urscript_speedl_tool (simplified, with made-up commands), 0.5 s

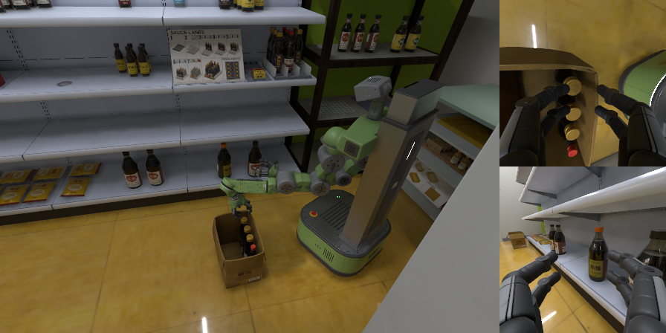R 83 1082 1433, -89 0 46, 46 0 89, 74, tips 18 -45 147, 18 45 147, -18 45 147, -18 -44 147. L -3 1177 1107, 35 93 11, 89 -37 26, 39, tips 19 28 146, 18 -27 147, -18 -27 146, -18 28 146. Base. Camera 1489, 2 60 80, 100 -3 0

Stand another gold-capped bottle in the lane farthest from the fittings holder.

right: speedl(in_tool([0.000, 0.000, 0.000, 0.00, 0.00, 0.00]), a=5)
right: rq_move(107)
right: set_thumb([0.000, 0.000, 0.000])
right: set_index([0.000, 0.000, 0.000])
right: set_middle([0.000, 0.000, 0.000])
right: set_ring([0.000, 0.000, 0.000])
left: speedl(in_tool([0.001, -0.031, 0.078, -0.41, -0.01, 0.00]), a=5)
left: rq_move(176)
left: set_thumb([0.000, 0.000, 0.000])
left: set_index([0.000, 0.000, 0.000])
left: set_middle([0.000, 0.000, 0.000])
left: set_ring([0.000, 0.000, 0.000])
set_base([0.000, 0.000, 0.000])
